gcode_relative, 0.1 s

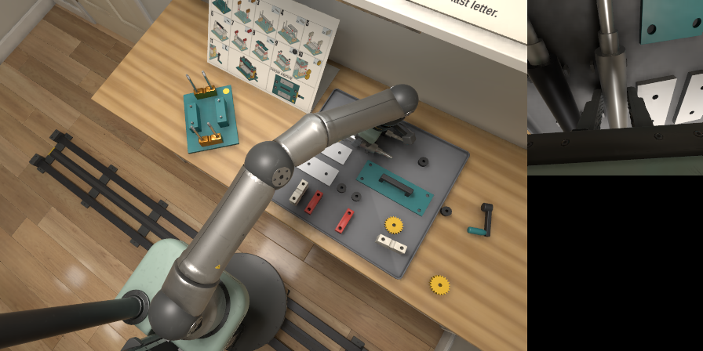R 678 -125 29, -16 25 -95, -99 1 17, 30. Base. Camera 267 -207 958, 17 27 -95, 54 -83 -14

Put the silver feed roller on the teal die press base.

G91 G1 X-7.0 Y9.9 Z15.0 A0.1 B-0.4 C2.9 S17.0
